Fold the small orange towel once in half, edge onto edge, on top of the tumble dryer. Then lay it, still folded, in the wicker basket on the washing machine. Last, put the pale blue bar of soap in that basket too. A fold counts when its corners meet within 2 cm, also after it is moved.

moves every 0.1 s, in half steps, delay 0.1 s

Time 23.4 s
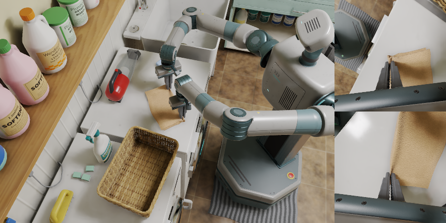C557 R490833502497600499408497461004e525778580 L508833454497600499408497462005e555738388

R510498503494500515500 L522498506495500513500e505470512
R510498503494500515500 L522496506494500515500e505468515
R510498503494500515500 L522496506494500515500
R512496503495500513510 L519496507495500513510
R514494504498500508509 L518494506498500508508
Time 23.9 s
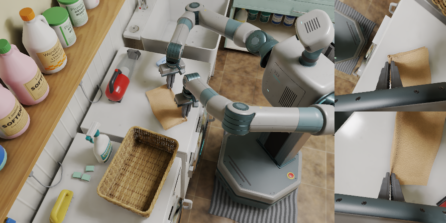C557 R492833503487599495409486462004e529774585 L512833456487599494409486462010e556732390

R516494505498500503522 L518494506498500503517
R516492505 L518492506
R518494506 L518494506
R518498506502500497500 L518498506502500497500
R518502506503500495500 L518502506504500493500
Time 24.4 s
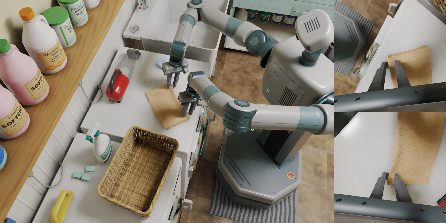C557 R494832504486599494409485462026e531772588 L515832457486599494409485462027e557730391

R516504505502500492500 L516506505505500491500
R514506504503500490500 L516506505503500490500
R514506504504500489500 L514508504503500490500
R512500503505500491503 L511500504502500492503
R506486501502500497500 L506486501502500497500
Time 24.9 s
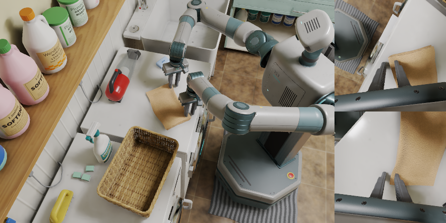C557 R497833505493600497408492462030e530773586 L517833458493600496408492462030e556733390

R499472497499500502505 L498470499501500503506
R491458495499500506500 L491458495499500506500
R484452491497500510505 L486454492497500510504
R480454491497500510500 L481456489495500509500
R482466492496500507500 L483466490496500507500
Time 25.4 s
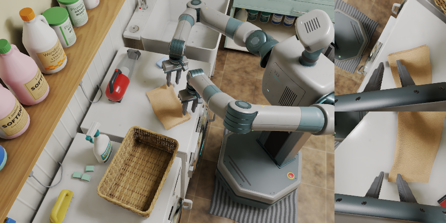C557 R495826504489599495408488462040e529772586 L515826457489599495408488462040e557728389

L488478493
hold
R501494498
L503498499
hold
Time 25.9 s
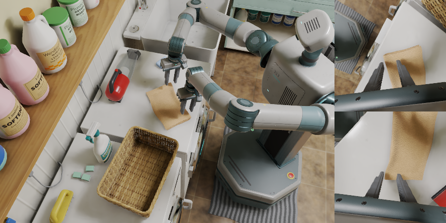C557 R493824503488599494409486462040e529771586 L513824457488599494409486462040e558726389

hold
hold
R503510495497498498500 L504510498498498499500
R505522491493496496500 L505524496
R506536490490496494500 L506536497498496496500
R506540490490496494500 L506540497498496496500
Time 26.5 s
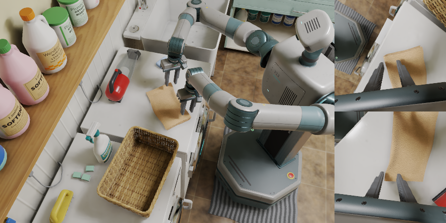C557 R493827502490599491409487461040e530771587 L513827456488599493409487461040e557728390

R507538492491496495500 L505538499498498496500
R506532494 L504534498
R505526496 L504526498
R504520498498500499489 L504520498500500500489
R499512497 L499512497
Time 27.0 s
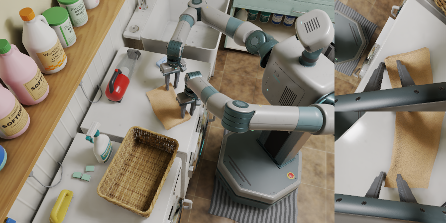C557 R494834501492599487409488460030e532772588 L514834456490599492409488460028e556733392

R497504498500500500489 L498506496500500500491
R493500496 L493502496
R491502495500500500490 L491502495500500500490
R491502495 L490502494
R491502495501500498495 L491502492500500500493
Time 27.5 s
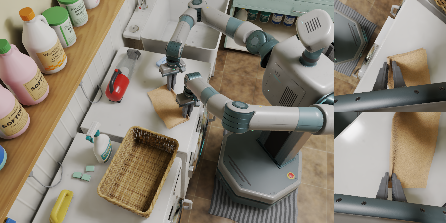C557 R493834501492599487409487460010e531773587 L512834456490599492409488460014e556734392

R491500495500500500495 L491502492500500500493
R491500495 L491504492498498499495
R493500496500500500500 L494504494498498499495
hold
R499500497500500500490
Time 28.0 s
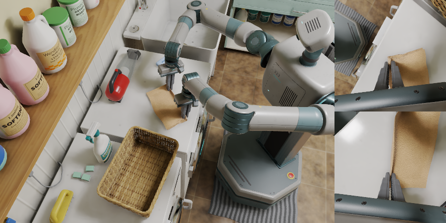C557 R491834500492599487409488460005e530774586 L511834455490599492409488460008e556734392

hold
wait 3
R499488497 L499494495
R495474497 L497480494499500502500
R490452494498500503500 L492458490498500503500
R486434492499500506500 L488440488497500505500
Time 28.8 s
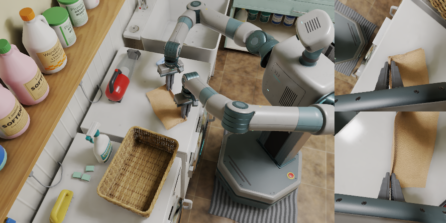C557 R490832500492599487409487460005e529774585 L510832455490599492409487460006e556732391

R481414489497500510500 L482418487495500509500e515446502
R474398485496500511500 L474400485496500511500e517438503
R466388483495500513500 L466388483495500513500
R462382482494500515500 L463382481494500515500
R463376481494502515500 L462376478493502517500
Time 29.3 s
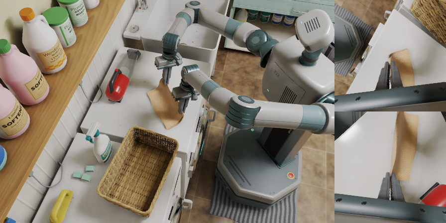C557 R485814497485598484410480460005e525772582 L505814452483598489410480460006e560720391

R467370481493502517500 L465370480492502518500
R476366481492504518500 L473366479490502517500
R485362482491504520500e471466474 L479364481490504517500
R492364479492506521500e474444478 L480364475489506519500
R495368474491508520500e472436472 L480368467489508519500
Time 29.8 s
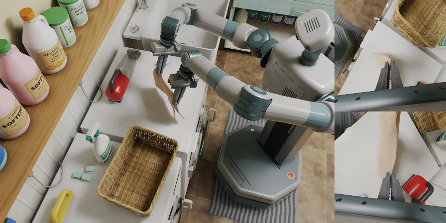C557 R479787493474594479413468464005e519766576 L498788448472595484413468464006e567705391

R494376459492512518500e468430467 L473376452487510518500
R492390447492516518500e467430458 L466390436487512518500e519464490
R486408429492520518500e462428446 L452408419488516516500e528468461
R483428414492522518500e461432436 L443430404488520516500e525484445
R481448401493524517500e459430427 L434448390490524517500e519496432
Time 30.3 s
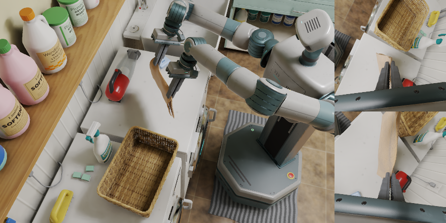C557 R476765484460589477414455474005e511752566 L491765436459589479415455474006e574696384

R479464393493526517500e461428420 L431466384491526516500e512512424
R478478387495528516500e460434410 L426478381491526516500
R479486386495530516500e461440401 L424488380491526516500
R478490383494530515500e466436395 L424492380491526516500
R478492383494530515500e470438388 L424494380492528514500
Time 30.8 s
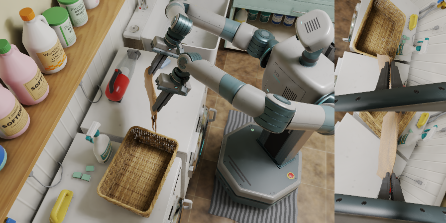C557 R471759462447583483416446493004e503738547 L475760413447583482417445492006e576699368

R477494380496528514500e476436379 L426496381493526512500
R477496380497528512500e481440371 L427498379493526512500
R475498376498526511500e488440366 L426500381495524513500
R473500375498526511500e496444361 L426502381496524511500
R473502375498526511500e499458351 L428502382496524511500
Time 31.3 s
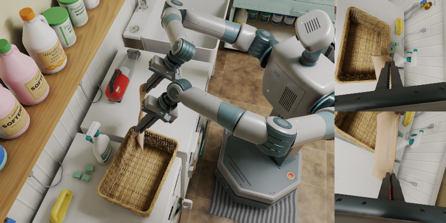C557 R465759437439579494421439510004e499724520 L459760389438578489421439510006e576710355

R473502375498526511500 L427502383497524510500
R474502378499524509500 L429502387497524510500
R476502382499524509500 L433504392497522510500
R480504396498520508500 L443502404497520510500
R485502415499516506500 L453500422497516510500
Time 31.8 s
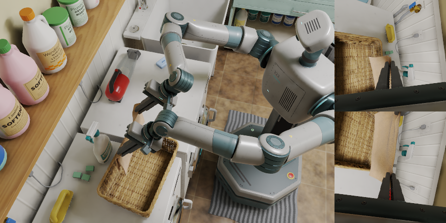C557 R459760412434575505428435523004e501721490 L444761365433574499428435523006e572723350

R492500447499510506500 L471500451
hold
R501500494499502502500
hold
hold
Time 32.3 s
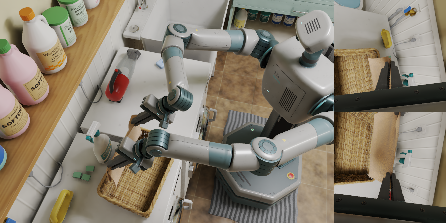C557 R457760403432573509431433528004e503721482 L439761357431572502431433528006e570727352

L503498499
hold
hold
hold
hold
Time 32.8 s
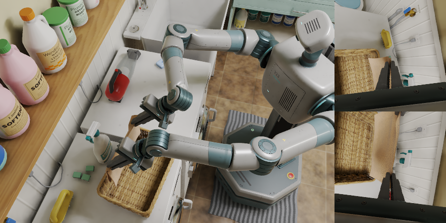C557 R457761403432573509431433528004e503721482 L439761357431572502431433528006e570727352

L504498500
hold
hold
hold
hold
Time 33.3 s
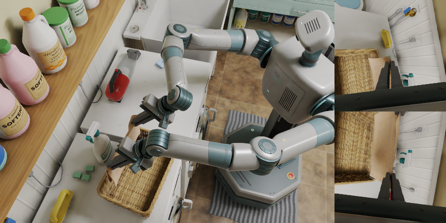C557 R457761403432573509431433528004e503721482 L439761357431572502431433528006e570727352

hold
hold
hold
hold
R500522500501502503500 L498524499501500503500
R497550498 L493552500
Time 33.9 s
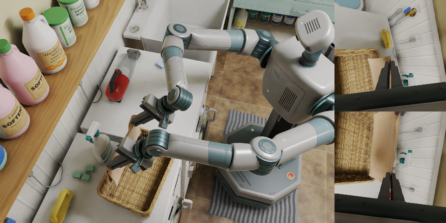C557 R457761403432573509431433528004e502722482 L439761357431572502431433528006e570727352

R491582499e487544495 L485584503
R485600503501500503500e484552500 L478600506501500503500
R479608508 L471610513501500505500
R477612512501500505500 L468614516
R479608513 L469612517
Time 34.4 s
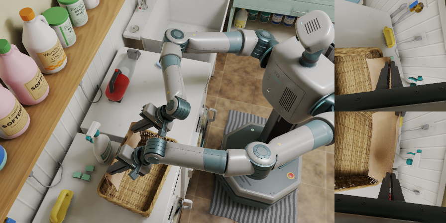C557 R454778403431572510433432528004e499732482 L434779358429571503432432527006e567739352

R483600509501500503500 L476606514
R492580507498500499500 L490584506
R504560500498500496500 L507562500497500498500
R528542491495500488500e498524496 L536542486494500490500
R552530482490500481500e500514493 L561532478492500482500
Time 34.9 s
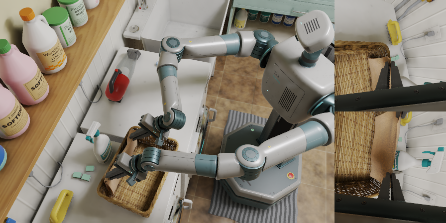C557 R451797405431572509432432528004e497742483 L430798360429571502432432528006e564748354

R569528473488500472500 L581528468488500472500
R578530469485500466500 L590528465485500466500
R581538468484500463500 L592534466485500461500
R578544469485500461500 L587540465485500461500
R574552472485500461500 L583550469484500460500
